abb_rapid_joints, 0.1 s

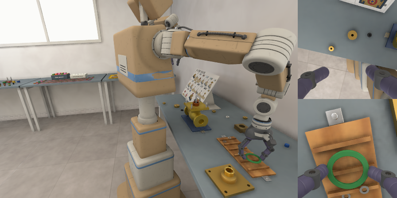R joints 81 72 -119 97 -53 -7 -36, 281 -494 43, 0 0 -100, -85 52 0, 50, tips 0 -33 146, 0 34 146. L joints 128 31 -103 113 -84 32 -100, 342 223 361, 0 0 -100, 0 -100 0, 50, tips 0 33 146, 0 -33 147. Torso joints 639. Base. Camera -297 -807 504, 34 88 -34, 92 -38 -5
T_ROB_R: MoveAbsJ [81.5,72.2,-119.2,97.1,-52.8,-7.1,-35.5], vmax, fine, tool0;
T_ROB_R: g_MoveTo 50.1;
T_ROB_R: Set_thumb [0.0,-33.1,145.5];
T_ROB_R: Set_index [0.0,33.7,146.1];
T_ROB_L: MoveAbsJ [128.2,31.0,-103.4,113.3,-83.7,32.3,-99.7], vmax, fine, tool0;
T_ROB_L: g_MoveTo 49.7;
T_ROB_L: Set_thumb [0.0,33.4,146.3];
T_ROB_L: Set_index [0.0,-32.9,146.9];
Set_torso [639.1];
Set_base [0.0,0.0,0.0];

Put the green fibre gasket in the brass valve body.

T_ROB_R: MoveAbsJ [84.5,71.1,-116.6,105.7,-59.3,-10.0,-27.0], vmax, fine, tool0;
T_ROB_R: g_MoveTo 35.6;
T_ROB_R: Set_thumb [0.0,-4.9,136.7];
T_ROB_R: Set_index [0.0,-7.2,130.2];
T_ROB_L: MoveAbsJ [128.2,31.0,-103.4,113.2,-83.7,32.3,-99.8], vmax, fine, tool0;
T_ROB_L: g_MoveTo 49.5;
T_ROB_L: Set_index [0.0,-32.7,147.1];
Set_base [0.1,0.0,0.0];
